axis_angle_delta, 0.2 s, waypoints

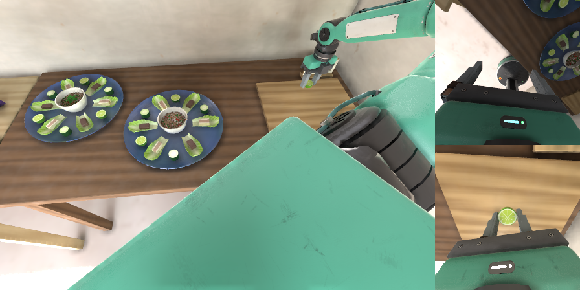R 356 -749 96, 1 -1 -100, -37 -93 1, 40. L 609 202 350, 0 0 -100, 0 -100 0, 110. Head -40 58. Camera 107 -47 642, 40 -34 -85, -64 -77 0

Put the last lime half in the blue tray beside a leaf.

right position: 4.4 18.5 -0.1; rotation: 0.18 0.03 -0.98 3.0; gripper: 3.8
left position: 0.0 0.1 0.0; rotation: -0.17 -0.05 0.99 0.5
